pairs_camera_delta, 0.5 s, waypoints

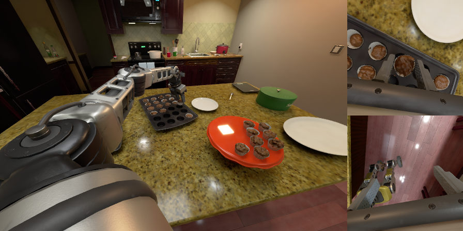R 429 145 -128, 0 81 58, 65 44 -62, 110. L 49 -108 773, 28 61 74, 66 44 -61, 42. Base. Head 49 35. Camera 440, 0 -81 -58

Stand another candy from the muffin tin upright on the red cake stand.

R: position x=+0 y=+0 z=+0 | L: position x=+122 y=-2 z=-135 rotation rx=+0.0 ry=-13.3 rz=-9.3 grip=-2 | base forward=+0 left=+0 turn_left=+0.0
